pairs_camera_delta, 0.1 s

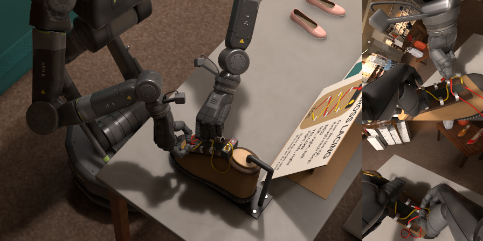R 24 69 1705, 65 31 69, -28 95 -17, 0, tips 17 37 106, 20 53 108, 6 45 63, -10 42 56, -22 41 51. L 78 47 1652, 8 79 61, 60 -53 60, 5, tips 18 -32 106, 18 -62 108, 6 -43 74, -10 -40 66, -22 -39 60. Base. Camera 1591, 3 -55 -84

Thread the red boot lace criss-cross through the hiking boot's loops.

R: position x=-2 y=+1 z=+1 rotation rx=+1.3 ry=-1.8 rz=+0.3 grip=+1 thumb thumb_x=+2 thumb_y=+11 thumb_z=-6 index index_x=+1 index_y=-10 index_z=-7 middle middle_x=+0 middle_y=+0 middle_z=+0 ring ring_x=+0 ring_y=-1 ring_z=+0 little little_x=+0 little_y=+0 little_z=+0 | L: position x=+0 y=+0 z=-1 rotation rx=+0.7 ry=-0.8 rz=+0.5 thumb thumb_x=+0 thumb_y=+0 thumb_z=+0 index index_x=+0 index_y=+0 index_z=+0 middle middle_x=+0 middle_y=+0 middle_z=+0 ring ring_x=+0 ring_y=+0 ring_z=+0 little little_x=+0 little_y=+0 little_z=+0 | base forward=+0 left=+0 turn_left=+0.0
